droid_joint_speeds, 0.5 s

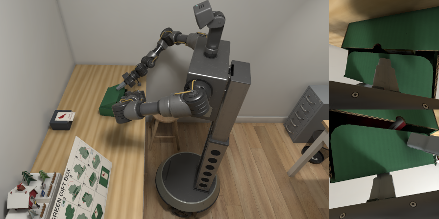R joints 71 41 -112 97 7 -18 78, 624 -140 952, 63 59 -50, -68 73 0, 0. L joints 66 4 -113 87 -4 -58 103, 575 -96 907, 73 -37 -57, 45 89 0, 0. Torso joints 845. Base. Camera 69 969 1976, 13 -69 -71, -97 -24 5

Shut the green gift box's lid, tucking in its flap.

[-0.07, 0.00, -0.01, -0.01, 0.07, 0.00, -0.06, 0.97, -0.02, -0.01, -0.04, -0.06, 0.06, 0.03, -0.02, 0.97, 0.000, 0.000, 0.000, 0.000]
